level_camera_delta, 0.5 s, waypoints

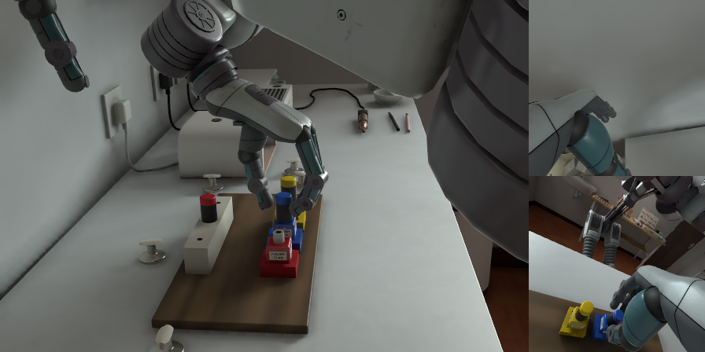R 10 323 766, 3 100 -3, 91 -4 -42, 29, tips 21 33 153, 34 83 155, 9 83 154. L -244 99 523, 0 100 0, 97 0 23, 119, tips 22 14 152, 30 -130 154, 6 -130 154. Camera 408, -2 35 93, 100 4 0

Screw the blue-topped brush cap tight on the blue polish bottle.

R500499497500375502501t500500500i500500500m500500500 L500500500500500500500
